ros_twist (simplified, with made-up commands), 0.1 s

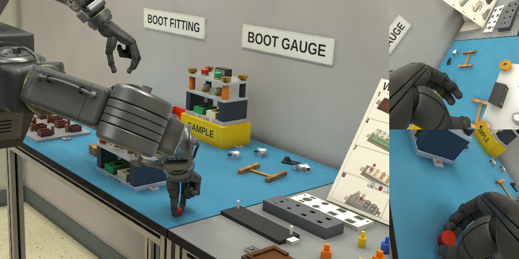R 394 -244 15, 0 0 -100, 72 69 0, 19, tips 13 22 105, 20 54 105, 6 53 106, -8 34 55, -18 33 50. L 423 72 263, 0 -1 -100, -88 48 0, 24, tips 13 -21 105, 20 -58 105, 5 -58 105, -9 -33 55, -18 -33 50. Base. Camera -308 -1333 549, 54 80 -27, 83 -55 4

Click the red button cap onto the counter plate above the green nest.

right_twist: {linear: {x: 0.000, y: 0.004, z: 0.001}, angular: {x: 0.00, y: 0.00, z: 0.00}}
right_gripper: {position: 0.003}
right_thumb: {thumb_x: 0.000, thumb_y: 0.000, thumb_z: 0.000}
right_index: {index_x: 0.000, index_y: 0.000, index_z: 0.000}
right_middle: {middle_x: 0.000, middle_y: 0.000, middle_z: 0.000}
right_ring: {ring_x: 0.000, ring_y: 0.000, ring_z: 0.000}
right_little: {little_x: 0.000, little_y: 0.000, little_z: 0.000}
left_twist: {linear: {x: 0.009, y: 0.038, z: 0.001}, angular: {x: 0.00, y: 0.00, z: 0.00}}
left_gripper: {position: 0.024}
left_thumb: {thumb_x: 0.000, thumb_y: 0.000, thumb_z: 0.000}
left_index: {index_x: 0.000, index_y: 0.000, index_z: 0.000}
left_middle: {middle_x: 0.000, middle_y: 0.000, middle_z: 0.000}
left_ring: {ring_x: 0.000, ring_y: 0.000, ring_z: 0.000}
left_little: {little_x: 0.000, little_y: 0.000, little_z: 0.000}
cmd_vel: {linear: {x: 0.000, y: 0.000}, angular: {z: 0.00}}
